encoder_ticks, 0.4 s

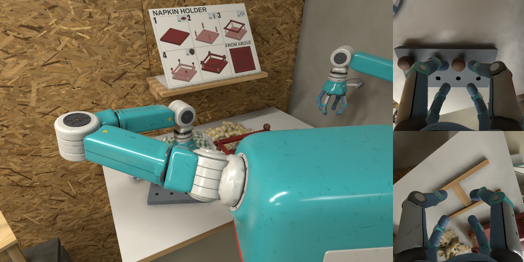R joints 90 58 -64 85 98 -102 -77, 519 -256 173, 0 0 -100, -58 82 0, 51, tips 0 -32 123, 32 0 123, 0 32 123, -32 0 123. L joints 66 95 -58 140 -80 83 15, 302 337 80, -1 0 -100, 69 -72 -1, 43, tips 0 28 123, 29 0 123, 0 -28 123, -28 0 123. Torso joints 375. Base. Camera -369 307 603, 87 -2 -49, -4 -100 -4
3078,2703,1319,3020,3164,891,1175,51,0,-32,123,32,0,123,0,32,123,-32,0,123,2794,3134,1393,3637,1136,2993,2216,43,0,28,123,29,0,123,0,-28,123,-28,0,123,375,0,0,2048

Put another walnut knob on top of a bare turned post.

3078,2703,1319,3019,3164,891,1175,50,0,-32,123,33,0,123,0,32,123,-32,0,123,2776,3123,1358,3642,1088,2965,2225,37,0,27,123,26,0,123,0,-27,123,-27,0,123,375,0,0,2048
